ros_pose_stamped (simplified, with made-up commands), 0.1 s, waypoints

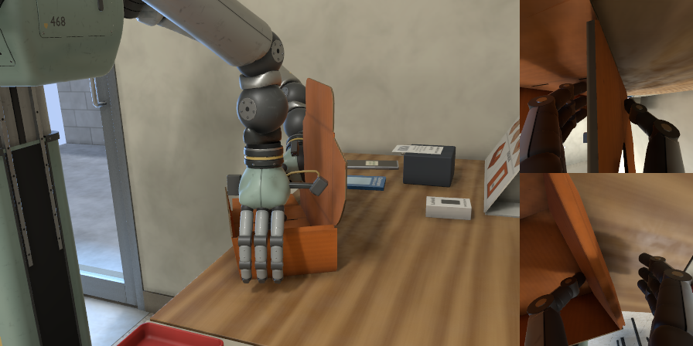R 531 -110 796, 2 -10 -99, 23 -97 10, 79, tips 0 -40 144, 23 56 148, 0 57 148, -23 57 149. L 514 110 800, 21 -81 -55, 98 17 13, 53, tips 0 35 145, 23 -35 146, 0 -36 146, -23 -36 146. Base. Camera 793 -760 1135, -36 89 -28, 93 37 -5
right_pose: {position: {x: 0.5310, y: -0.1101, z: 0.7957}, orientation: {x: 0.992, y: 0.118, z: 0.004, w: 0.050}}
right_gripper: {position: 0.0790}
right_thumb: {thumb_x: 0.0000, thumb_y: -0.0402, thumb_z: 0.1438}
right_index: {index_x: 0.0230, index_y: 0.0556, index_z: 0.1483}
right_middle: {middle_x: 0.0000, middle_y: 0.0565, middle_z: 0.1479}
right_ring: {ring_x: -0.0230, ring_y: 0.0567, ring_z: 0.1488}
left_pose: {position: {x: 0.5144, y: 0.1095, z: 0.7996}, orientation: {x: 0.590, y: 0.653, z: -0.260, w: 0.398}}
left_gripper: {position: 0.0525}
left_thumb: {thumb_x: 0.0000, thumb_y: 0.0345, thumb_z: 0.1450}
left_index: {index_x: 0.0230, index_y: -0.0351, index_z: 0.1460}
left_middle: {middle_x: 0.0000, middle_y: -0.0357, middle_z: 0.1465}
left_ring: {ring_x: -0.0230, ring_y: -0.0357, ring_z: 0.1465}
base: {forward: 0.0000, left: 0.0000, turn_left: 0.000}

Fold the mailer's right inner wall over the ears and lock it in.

right_pose: {position: {x: 0.5272, y: -0.1124, z: 0.7977}, orientation: {x: 0.997, y: 0.052, z: 0.003, w: 0.049}}
right_gripper: {position: 0.0762}
right_thumb: {thumb_x: 0.0000, thumb_y: -0.0373, thumb_z: 0.1436}
right_index: {index_x: 0.0230, index_y: 0.0557, index_z: 0.1480}
right_middle: {middle_x: 0.0000, middle_y: 0.0568, middle_z: 0.1477}
right_ring: {ring_x: -0.0230, ring_y: 0.0563, ring_z: 0.1482}
left_pose: {position: {x: 0.5086, y: 0.1095, z: 0.7831}, orientation: {x: 0.596, y: 0.651, z: -0.256, w: 0.395}}
left_gripper: {position: 0.0372}
left_thumb: {thumb_x: 0.0000, thumb_y: 0.0261, thumb_z: 0.1436}
left_index: {index_x: 0.0230, index_y: -0.0441, index_z: 0.1483}
left_middle: {middle_x: 0.0000, middle_y: -0.0355, middle_z: 0.1469}
left_ring: {ring_x: -0.0230, ring_y: -0.0355, ring_z: 0.1469}
